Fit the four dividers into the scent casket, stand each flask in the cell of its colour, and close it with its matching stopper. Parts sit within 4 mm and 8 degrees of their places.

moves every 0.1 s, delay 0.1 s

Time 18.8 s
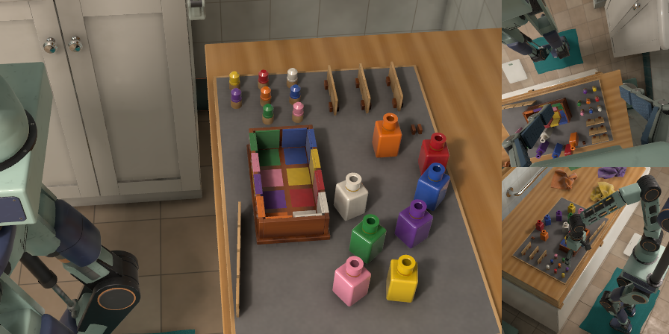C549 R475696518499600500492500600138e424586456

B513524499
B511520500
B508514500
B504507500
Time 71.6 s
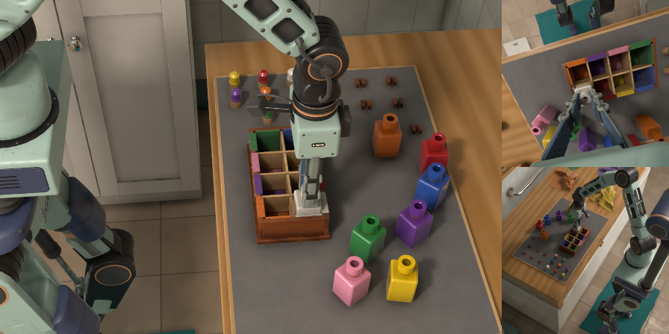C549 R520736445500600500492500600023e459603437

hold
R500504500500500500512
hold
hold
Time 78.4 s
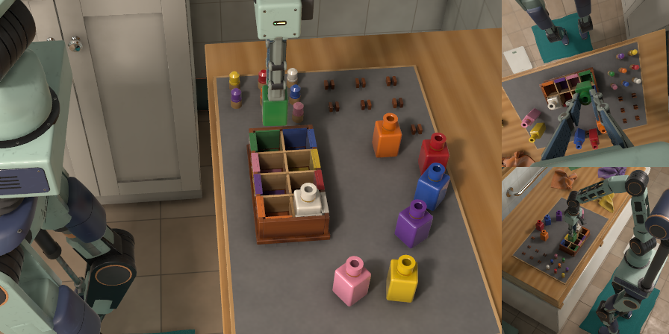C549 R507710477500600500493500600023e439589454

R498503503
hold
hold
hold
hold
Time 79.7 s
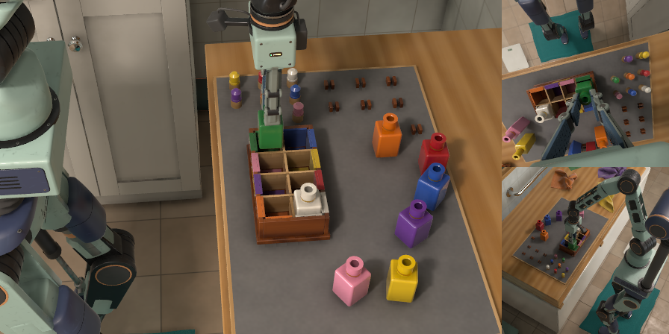C549 R505726478500600500489500599023e448593453

R500520500
R500521500
R500516500e513508497
R500510500e509506497
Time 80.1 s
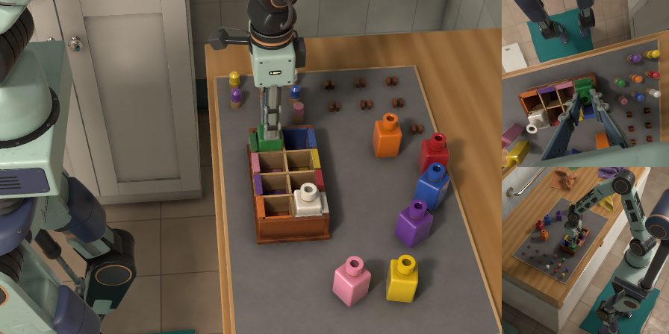C549 R505735478500600500489500599023e454597454

R500504500e504503499
Re502502500
hold
hold
R500504500500500500512
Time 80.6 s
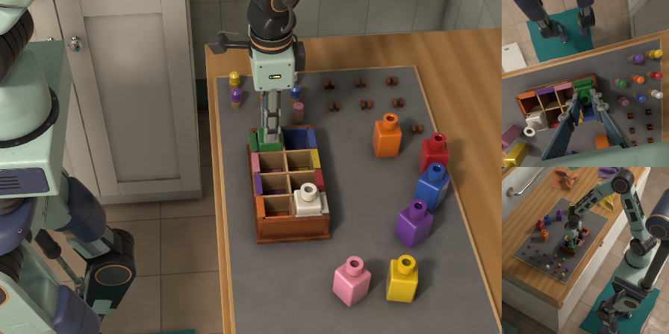C549 R505736478500600500489500599023e456598453

hold
hold
hold
R500495500
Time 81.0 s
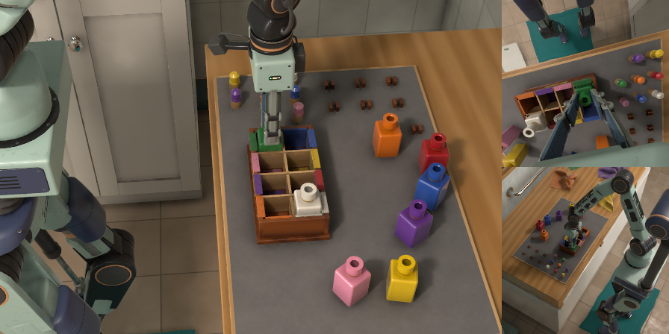C549 R505737478500600500489500599034e457598453

R501485500
R503472500
R508462501
R516465503500500500505
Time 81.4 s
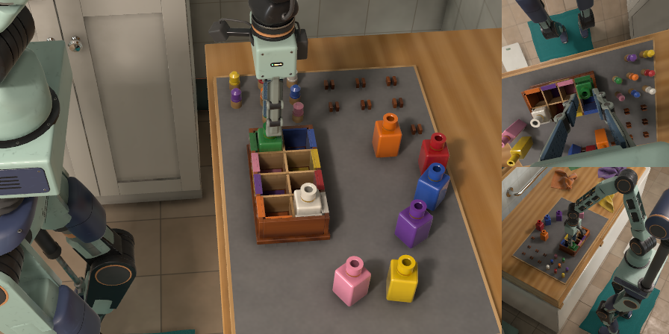C549 R506728478500600500489500599035e452595452

R524477504
R535491505
R544505506
R549513507500501500500
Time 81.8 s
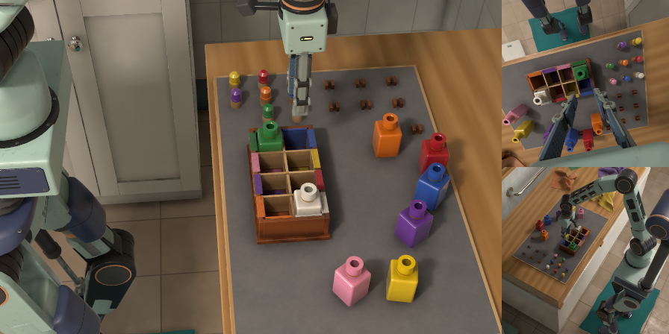C549 R516719480500600500489500599040e452595452

R550516508500501500500
R549515508
R549516507
R544514506
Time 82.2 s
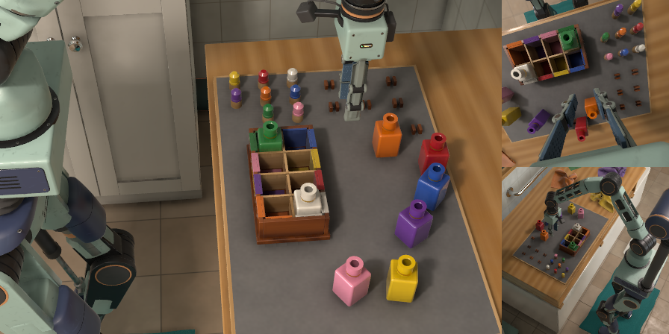C549 R538725483499600500490500600040e470609454

R535511505
R526508504
R516505503
R509502501
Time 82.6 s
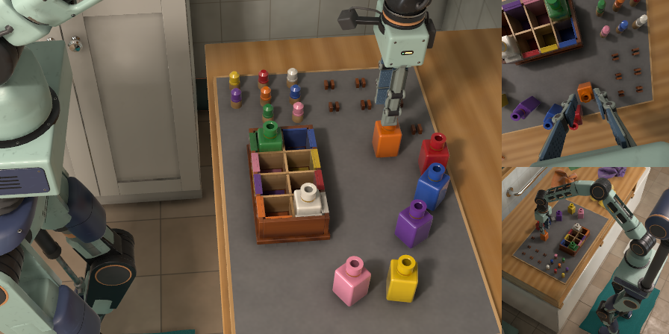C549 R555731485499600500490500600040e481621457

hold
hold
R500500500
hold
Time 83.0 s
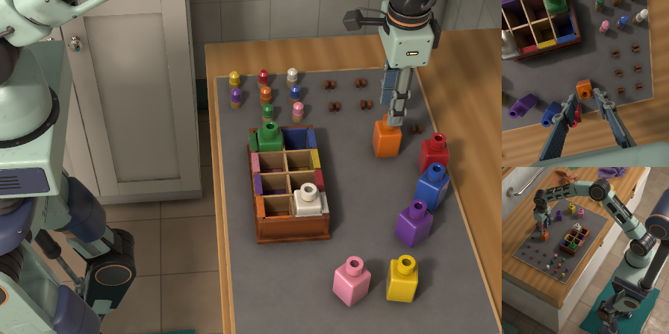C549 R556731486500600500490500600040e482623457

R500501500500501500500
hold
hold
hold
R500506500
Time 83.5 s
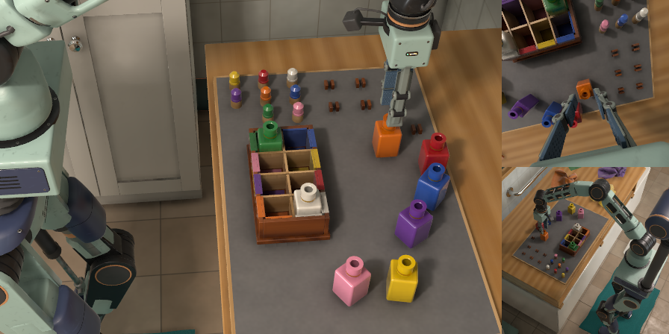C549 R556731486500600500491500600040e482623457

R501512500
R501515500
R501514500
R500511500
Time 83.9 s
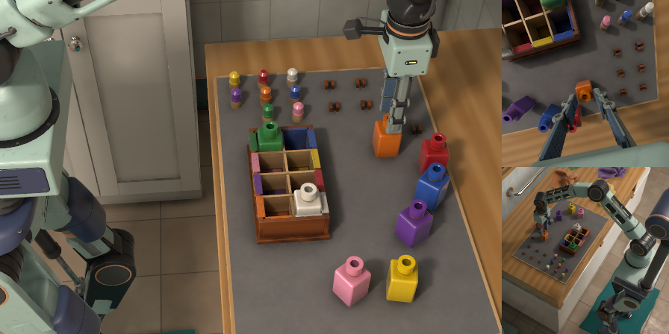C549 R557736486500600500491500600040e484625458

R499507499
hold
R500500500
hold
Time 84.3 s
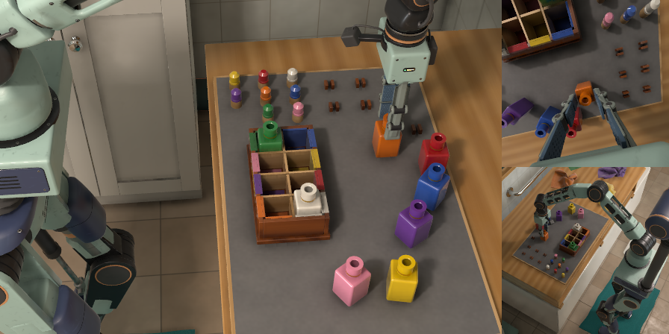C549 R556739485500600500491500600040e484627458

R500500500500501500476
Re501501496
R500500500500500500500
hold
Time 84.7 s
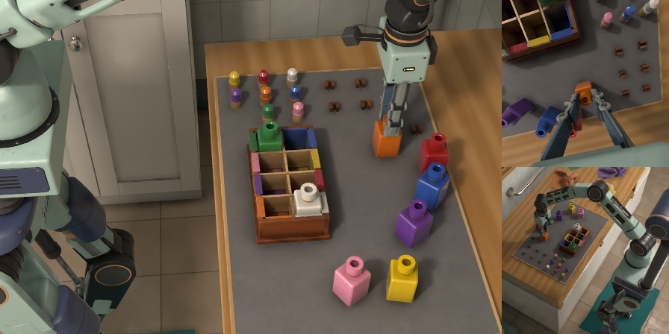C549 R556739485500600500492500600024e484627457

hold
hold
hold
R500500500500500500490
hold
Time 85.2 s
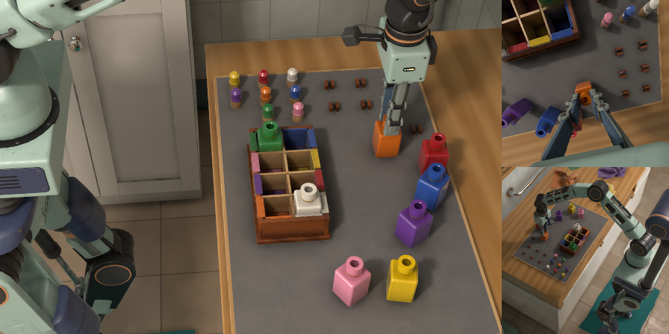C549 R556739485500600500492500600023e485627457

hold
hold
hold
R500490500
R499479499
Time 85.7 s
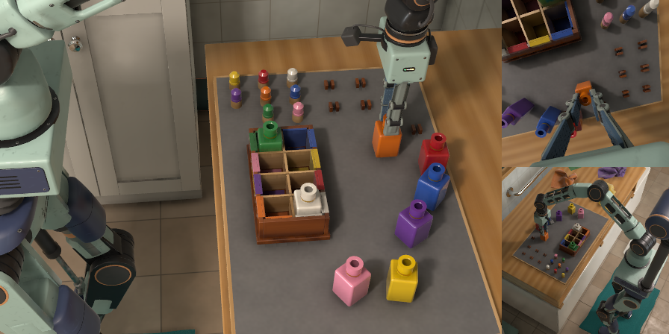C549 R556739485500600500492500600023e485627457

R493467494
R486461488
R478462480
R471469475
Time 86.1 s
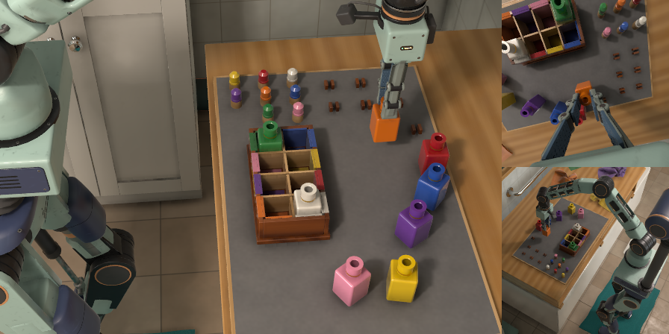C549 R552724482501600500492500600023e479618455

R467478471500501501500
R465483469
R464488468
R464491468
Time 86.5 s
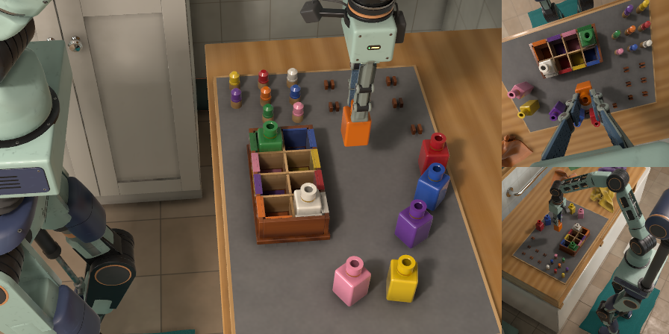C549 R537715469501600500492500600023e464604448

R463493467
R463492467
R464493468
R466495470
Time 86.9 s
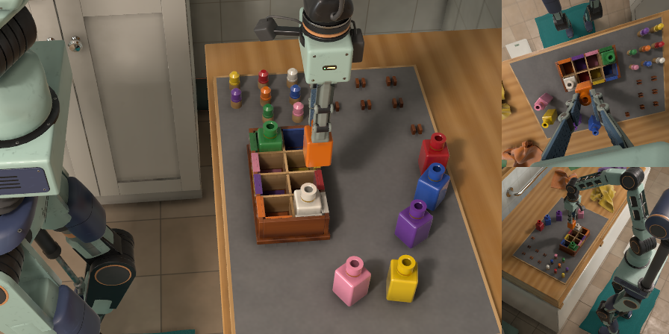C549 R523712456501600500492500600023e449594444

R471497474
R477499480
R486502488499501501500
R493504494
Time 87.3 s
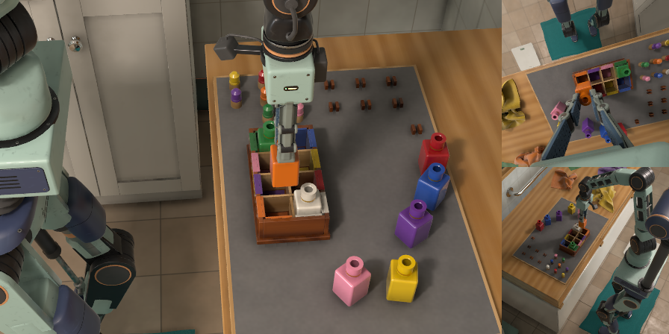C549 R509710444500600500493500600023e438589444

R498503498500500500500
R500501499
hold
hold
